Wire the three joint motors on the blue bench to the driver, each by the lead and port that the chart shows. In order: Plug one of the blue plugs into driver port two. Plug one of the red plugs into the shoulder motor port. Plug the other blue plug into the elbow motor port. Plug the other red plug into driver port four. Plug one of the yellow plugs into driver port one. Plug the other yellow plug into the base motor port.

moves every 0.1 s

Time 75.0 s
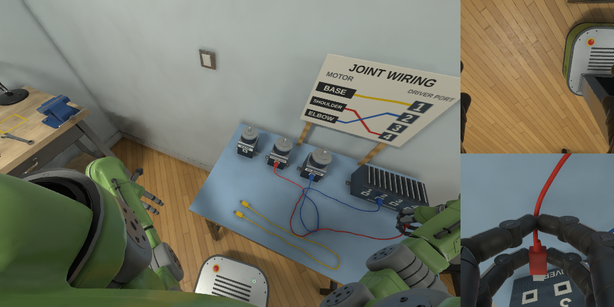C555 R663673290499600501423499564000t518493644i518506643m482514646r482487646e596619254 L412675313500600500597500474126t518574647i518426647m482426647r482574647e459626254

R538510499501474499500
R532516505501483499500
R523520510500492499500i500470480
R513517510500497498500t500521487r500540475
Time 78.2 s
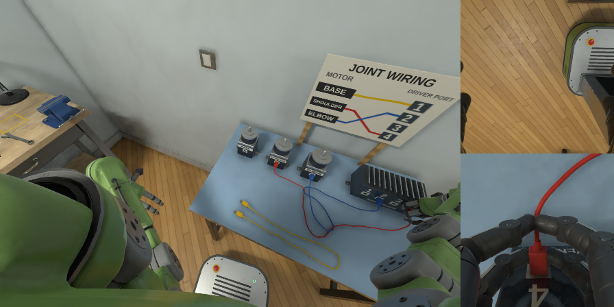C555 R683683303501600501409501542000t518493644i518505643m482514646r482487646e615607266 L412675314500600500597500474126t518574647i518426647m482426647r482574647e459626254

hold
hold
Ri500471481m500461476r500539476
Rt500512492i500482489m500472485r500528485
Rt500493500i500506500m500496497r500503497
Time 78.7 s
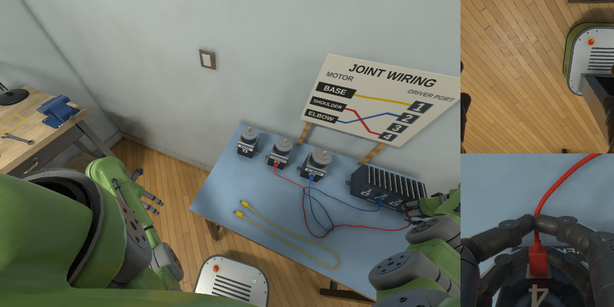C555 R683683302501600501409501542000t518492644i518505643m482514646r482486646e615607265 L412675313500600500597500474126t518574647i518426647m482426647r482574647e459626254

Rt500479502i500524504m500515501r500485501
Rt500476503i500528504m500518501r500482501
R499499499t500481502i500526504m500520501r500480501
Rt500493500i500511501m500510500r500490500
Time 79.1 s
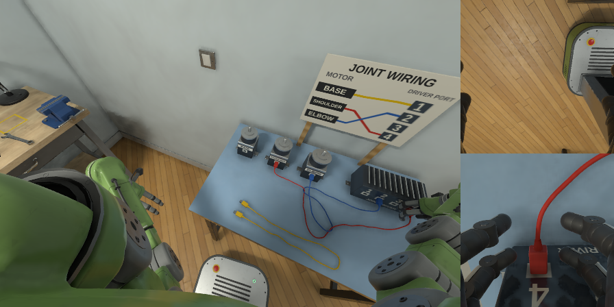C555 R682683302501600501409501542046t518469647i518531647m482531647r482469647e615607265 L412675313500600500597500474126t518574647i518426647m482426647r482574647e458626254

Rt500499500i500503500m500502500r500497500
Ri500499500r500502500
Rr500502500
R497498499i500499500
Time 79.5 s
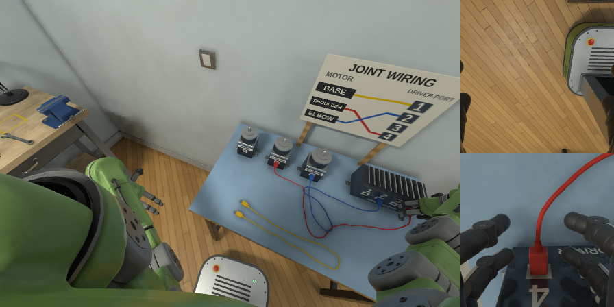C555 R682683302501600501409501542047t518469647i518532647m482531647r482469647e615607265 L412675313500600500597500474126t518574647i518426647m482426647r482574647e458626254

R491490498e490510497
R481482496e482519493
R463480497500499500500
R446482499500497501500
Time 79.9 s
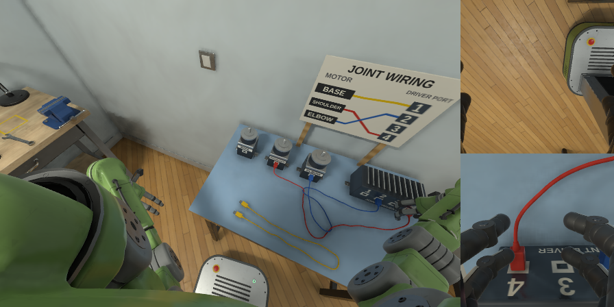C555 R671678301502600501409501541047t518469647i518531647m482531647r482469647e606616262 L411677313500600500597500474126t518574647i518426647m482426647r482574647e458627254

R436487502500493501500
R434491504499489501500
R433496506499485502500
R433497507499483502500
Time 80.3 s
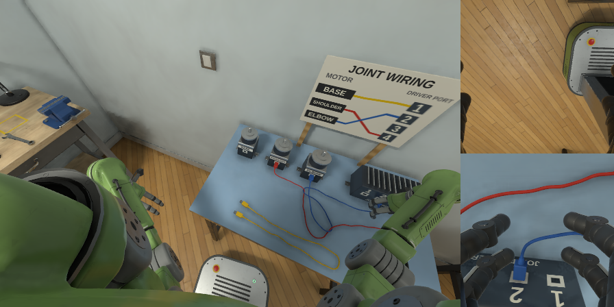C555 R645674303502600501403502525047t518469647i518531647m482531647r482469647e587626257 L412677313500600500597500474126t518574647i518426647m482426647r482574647e459627254

R434499507499481502500
R435500508499480502500
R436500511500479502500
R436501515500477501500
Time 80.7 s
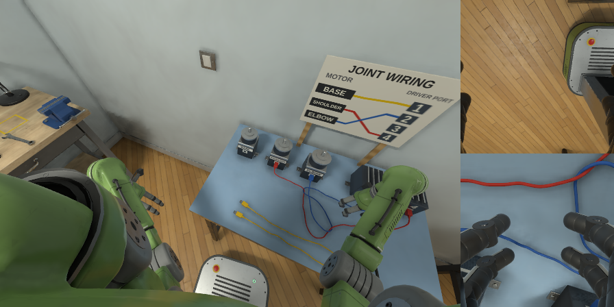C555 R618674308501600501400501496047t518469647i518531647m482531647r482469647e570630251 L412677313500600500597500474126t518574647i518426647m482426647r482574647e459627254

R438502518499477501500e477506494
R439503520499477502500e482505498
R439503520500477502500e483503497
R437503516500478501500e484502495
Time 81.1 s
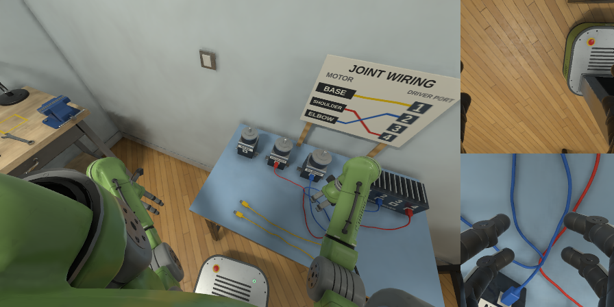C555 R592675316501600501407501463047t518469647i518531647m482531647r482469647e561631248 L412676313500600500597500474126t518574647i518426647m482426647r482574647e459627254

R435504511500479501500e484503494
R434504506500480501500e485503492
R434505499500481502500e487503488
R435506493500481502500e488503485
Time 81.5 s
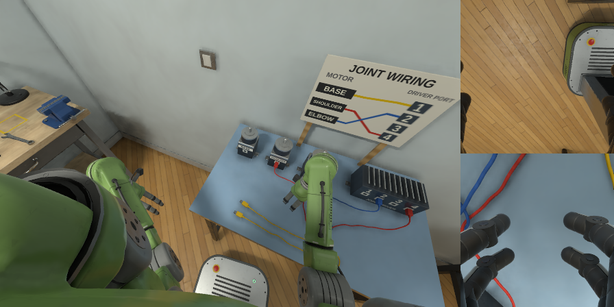C555 R565676317501600500421501439047t518469647i518531647m482531647r482469647e555632244 L412676313500600500597500474126t518574647i518426647m482426647r482574647e459627254

R435507489500482501500e490503486
R435508490500484501500e492503490
R437511495500485501500e493504499 Le500499500
R440514500499487501500
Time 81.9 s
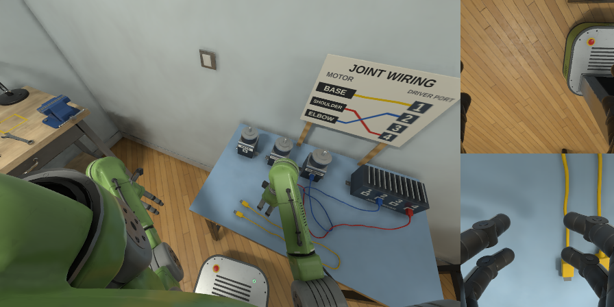C555 R539680315501600500437501422047t518469647i518531647m482531647r482469647e551634240 L412676314500600500597500474126t518574647i518426647m482426647r482574647e459626254

R450515503499492502500
R461515503500496502500
R474513502
R485510501
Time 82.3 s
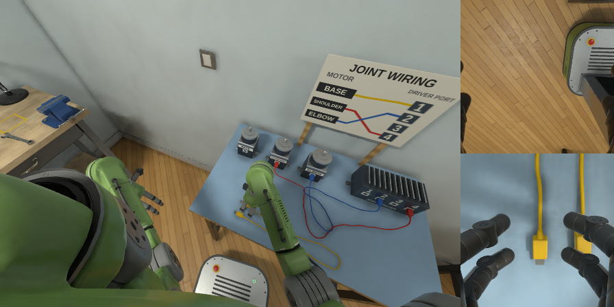C555 R524686316500600500441500419047t518469647i518531647m482531647r482469647e548635243 L412676313500600500597500474126t518574647i518426647m482426647r482574647e459626254

R493506500
hold
hold
hold
hold
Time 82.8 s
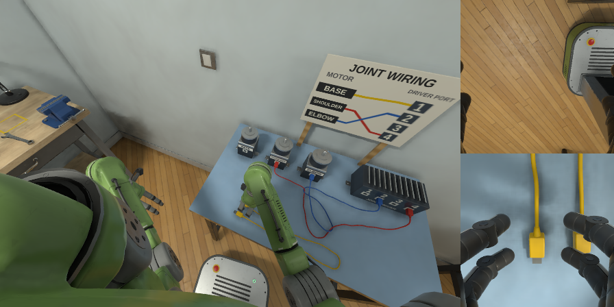C555 R523687316500600500441500419047t518469647i518531647m482531647r482469647e548635244 L412676313500600500597500474126t518574647i518426647m482426647r482574647e459626254

hold
R501499498
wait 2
R501500499
hold
Rt500503500i500497500m500497500r500503500
